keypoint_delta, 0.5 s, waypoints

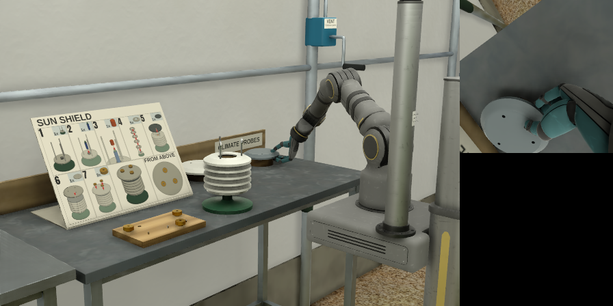R 158 471 2069, -84 27 48, 23 96 -14, 4, tips 13 30 103, 20 48 105, 5 44 103. Base. Camera 1355, 0 22 98, 100 0 0

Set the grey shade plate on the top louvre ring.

R508536495503409499487401508t501513495i499493498m500498498 B500500500
